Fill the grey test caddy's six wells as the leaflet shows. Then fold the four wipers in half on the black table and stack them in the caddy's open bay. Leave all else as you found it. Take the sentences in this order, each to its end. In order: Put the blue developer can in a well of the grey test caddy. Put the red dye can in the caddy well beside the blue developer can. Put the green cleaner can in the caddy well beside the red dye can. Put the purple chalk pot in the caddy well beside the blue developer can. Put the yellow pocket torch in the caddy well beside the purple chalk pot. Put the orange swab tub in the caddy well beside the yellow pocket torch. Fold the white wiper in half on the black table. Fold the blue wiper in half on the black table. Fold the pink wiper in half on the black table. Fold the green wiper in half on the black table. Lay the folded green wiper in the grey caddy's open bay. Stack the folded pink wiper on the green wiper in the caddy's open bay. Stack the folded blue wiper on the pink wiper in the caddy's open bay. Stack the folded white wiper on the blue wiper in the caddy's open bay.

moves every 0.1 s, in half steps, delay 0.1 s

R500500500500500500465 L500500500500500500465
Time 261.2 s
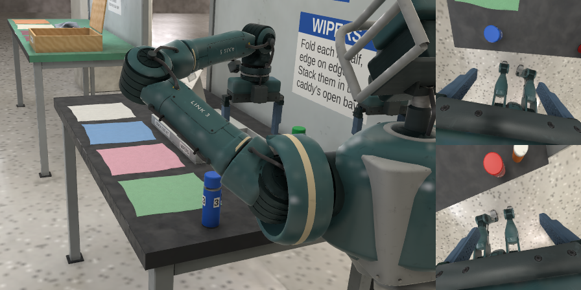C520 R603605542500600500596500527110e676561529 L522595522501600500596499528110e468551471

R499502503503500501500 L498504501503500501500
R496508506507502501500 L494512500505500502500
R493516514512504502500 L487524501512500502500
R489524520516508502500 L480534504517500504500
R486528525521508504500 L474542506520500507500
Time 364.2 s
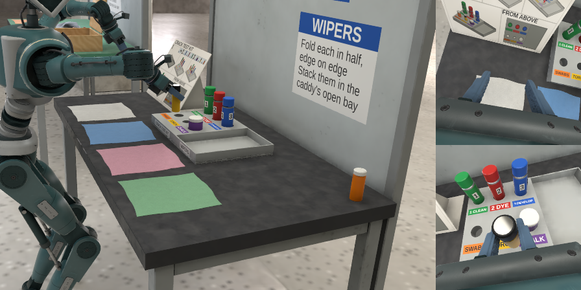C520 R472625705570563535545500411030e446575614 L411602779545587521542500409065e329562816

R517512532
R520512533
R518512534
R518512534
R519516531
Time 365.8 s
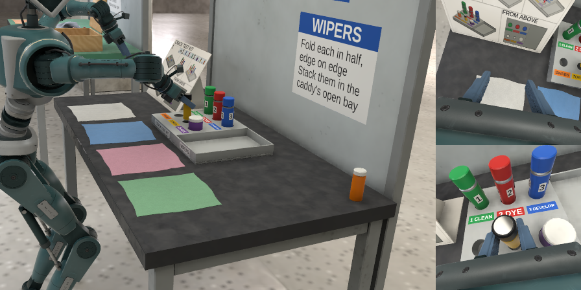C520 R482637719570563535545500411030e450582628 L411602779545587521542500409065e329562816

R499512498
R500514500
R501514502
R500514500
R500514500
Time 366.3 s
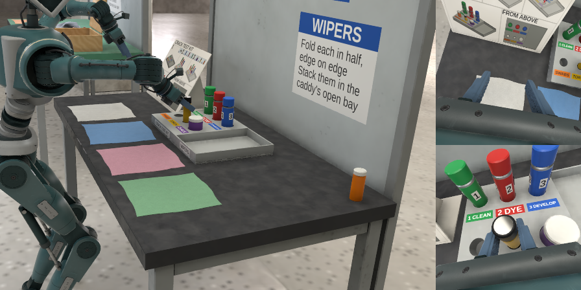C520 R482640719570563535545500411030e450584628 L411602779545587521542500409065e329562816

R500510500
R500506500
hold
hold
hold
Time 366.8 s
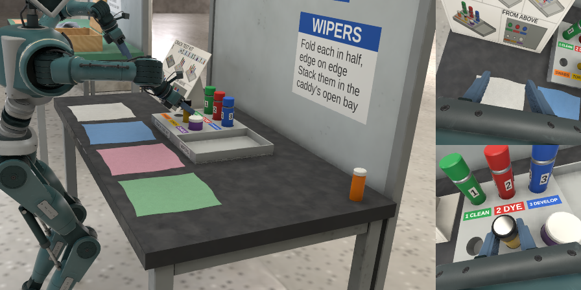C520 R482642719569563535545500411030e450585628 L411602779545587521542500409065e329562816

R500502500
R500506500
R500512500
R500516500
R500516500
R500516500
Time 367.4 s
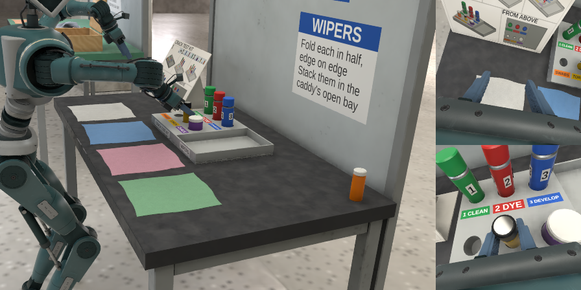C520 R482645719569563535545500411030e450586629 L411602779545587521542500409065e329562816

R500512500
R500508500
R500504500
hold
hold
R500504500500502500522
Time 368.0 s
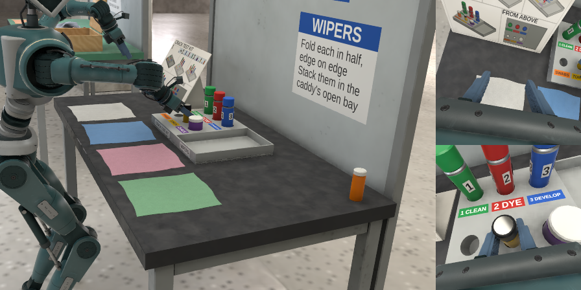C520 R482647719570563535545500411030e451587629 L411602779545587521542500409065e329562816

hold
R500502500
hold
hold
hold
hold
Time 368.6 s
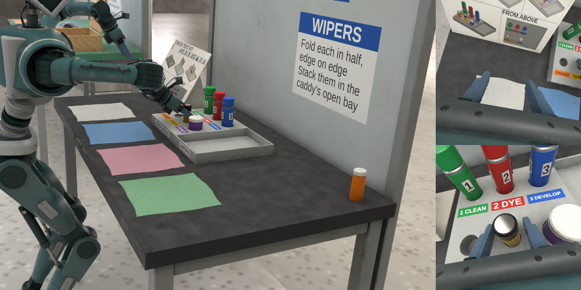C520 R482647719570563535544500410052e451588630 L411602779545587521542500409065e329562816

hold
R491490495
R483480490
R470466484
R461454479
R461446473e493466473
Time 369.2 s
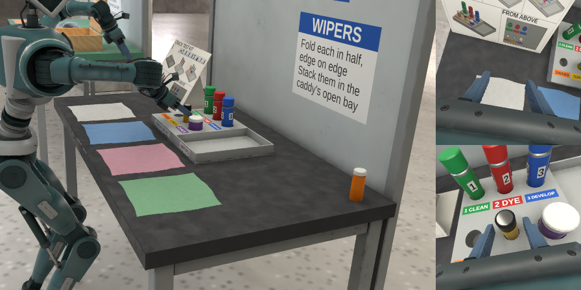C520 R477642716570563535545500410052e450586627 L411602779545587521542500409065e329562816

R467448466e491466467
R485458457498504501500e489472457
R504466446501506502512
R522474437501510502500
R537480431500512500500
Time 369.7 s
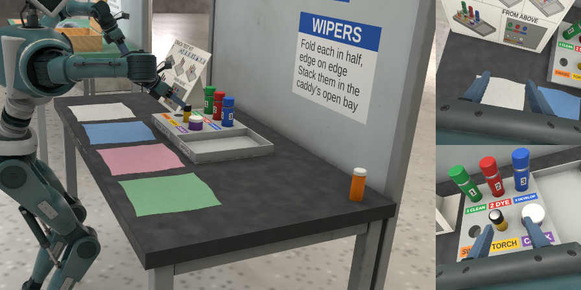C520 R473629703571563532540500409064e446578613 L411602779545587521542500409065e329562816

R544484428500512500500
R548484427500512500500
R546484427500512500500
R546486427500512500500
R549488428500510500500
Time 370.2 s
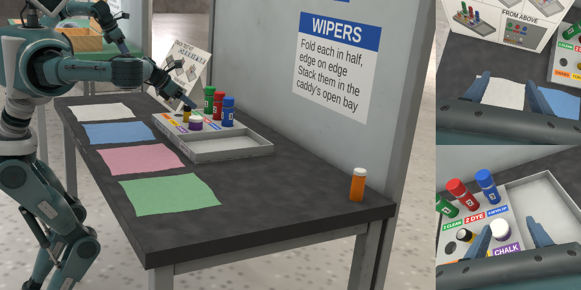C520 R486625683574563524530501405064e438579596 L411602779545587521542500409065e329562816

R551490430500512500500e469502456
R555494432500512500500e474498467
R555498434499512498500
R558502435500512500500
R561504437500512500500
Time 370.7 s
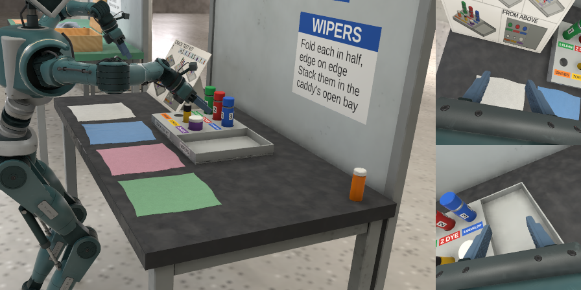C520 R500624664576563516520500402064e431580587 L411602779545587521542500409065e329562816

R561504438500512500500
R561506438500512500500
R561506438500512500500
R561506438500512500500
R562506440500512500500
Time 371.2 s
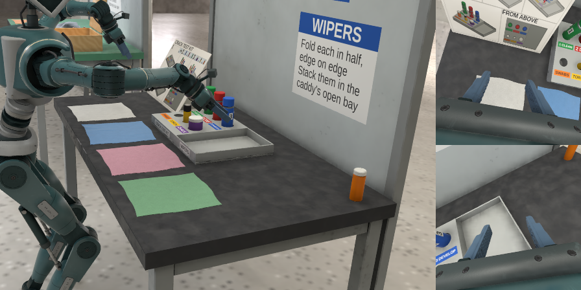C520 R517626647577563507509500400064e429582585 L411602779545587521542500409065e329562816

R560506441499512498500
R557506444499512498500e508494510
R551506449500510500500
R540502460500508500500
R526502474500506500500
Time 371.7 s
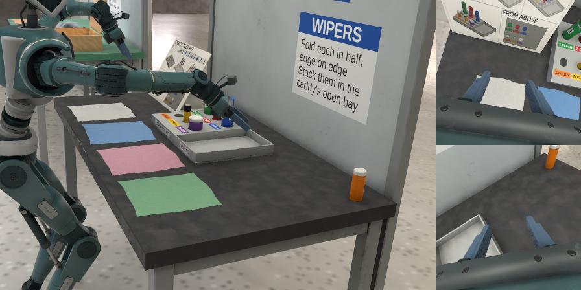C520 R531627634578563500500500400064e431582587 L411602779545587521542500409065e329562816

R513500488
hold
hold
hold
B500498500
B500495501
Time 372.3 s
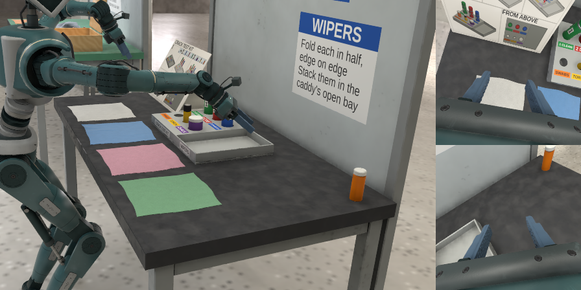C520 R533627632578563498498500400064e432582588 L411602779545587521542500409065e329562816

B499492502
B499489503
R499500498 B499487504
B499484505
B498480506
